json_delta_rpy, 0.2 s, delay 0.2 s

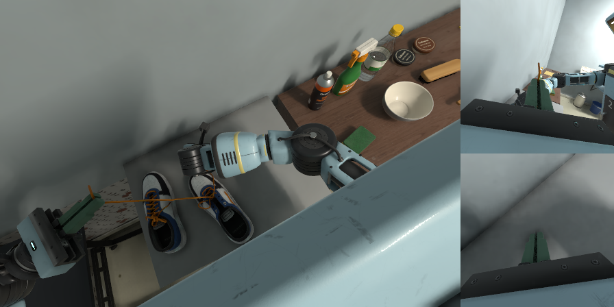R 637 -82 16, 41 -34 -85, -63 -77 0, 3. L 521 170 369, 12 -99 5, -99 -12 1, 3. Base. Camera 307 -37 744, 33 -11 -94, -59 -80 -11

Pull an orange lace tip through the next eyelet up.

{"right": {"position": {"x": 0.3, "y": -13.1, "z": 23.0}, "rotation": {"roll": -0.1, "pitch": -0.5, "yaw": -2.0}, "grip": 0.05}, "left": {"grip": 0.06}}
